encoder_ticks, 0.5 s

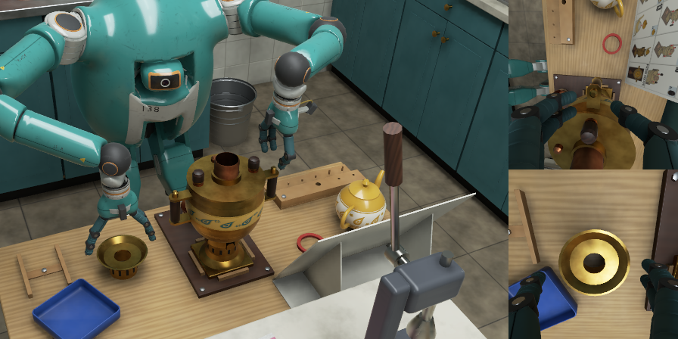R joints 91 70 -84 108 86 -71 -31, 468 -237 96, 1 1 -100, 1 100 1, 126, tips 0 -74 146, 12 73 147, -12 73 147. L joints 110 47 -68 75 -78 103 54, 540 115 299, -12 0 -99, 99 -1 -12, 45, tips 0 32 146, 12 -30 147, -12 -30 147. Torso joints 438. Base. Camera 1564 -532 1163, -69 40 -60, 45 89 7
3078,2845,1093,3273,3028,1237,1695,126,0,-74,146,12,73,147,-12,73,147,3298,2582,1270,2903,1160,3225,2662,45,0,32,146,12,-30,147,-12,-30,147,438,0,0,2048

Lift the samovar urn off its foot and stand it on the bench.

3111,2858,1115,3281,3065,1198,1591,103,0,-60,145,12,58,146,-12,57,146,3298,2582,1270,2903,1159,3225,2662,45,0,33,145,12,-31,147,-12,-30,147,438,0,0,2048
